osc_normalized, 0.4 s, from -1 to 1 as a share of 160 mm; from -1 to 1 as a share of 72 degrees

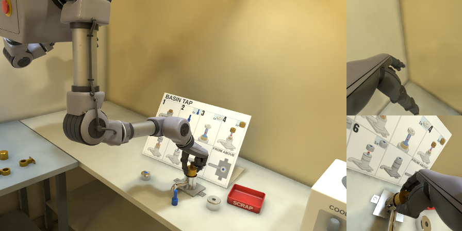R 392 -353 80, 0 0 -100, 98 -20 0, 31, tips 14 21 124, 22 67 125, 5 67 125, -11 40 60, -27 38 55. L 536 447 427, 46 -18 -87, -52 -85 -10, 96, tips 15 12 123, 26 -105 124, 5 -106 125, -16 -106 122, -40 -102 103. Base. Camera -436 -921 671, 72 59 -36, 66 -75 8

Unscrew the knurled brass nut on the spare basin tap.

[0.002, -0.006, 0.001, -0.003, 0.002, 0.540, 0.66, 0.000, 0.000, 0.000, 0.000, 0.000, 0.000, 0.000, 0.000, 0.000, 0.000, 0.006, -0.010, 0.000, 0.006, -0.011, 0.000, 0.000, 0.000, 0.000, 0.000, 0.000, -1.00, 0.000, 0.000, 0.000, 0.000, 0.000, 0.000, 0.000, 0.000, 0.000, 0.000, 0.000, 0.000, 0.000, 0.000, 0.000, 0.000, 0.000, 0.000]
